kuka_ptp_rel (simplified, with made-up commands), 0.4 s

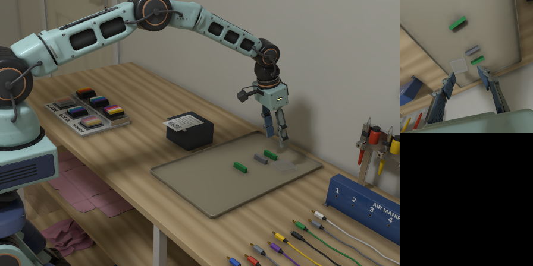R joints 5 65 -11 52 12 47 -5, 767 -129 869, 28 -6 -96, 19 98 0, 63. Torso joints 368. Base. Camera -224 -1047 1533, 54 71 -45, 81 -58 6

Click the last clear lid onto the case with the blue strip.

PTP_REL {A1 2.58, A2 6.79, A3 0.48, A4 -7.49, A5 0.39, A6 -0.27, A7 -0.62}
